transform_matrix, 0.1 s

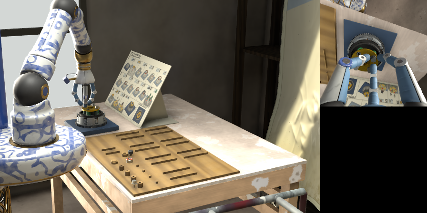R 254 482 111, -1 0 -100, -3 100 0, 21, tips 0 -18 147, 16 10 146, -16 9 146. Base. Camera 144 -1590 708, 20 94 -29, 98 -21 1
matrix: -1.000 -0.029 -0.010 0.254 -0.029 1.000 0.004 0.482 0.010 0.004 -1.000 0.111; gripper: 0.021; thumb: 0.000 -0.018 0.147; index: 0.016 0.010 0.146; middle: -0.016 0.009 0.146
base: 0.000 0.000 0.000

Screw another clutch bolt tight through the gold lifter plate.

matrix: -0.878 -0.479 -0.011 0.254 -0.479 0.878 -0.002 0.482 0.010 0.004 -1.000 0.110; index: 0.015 0.010 0.146
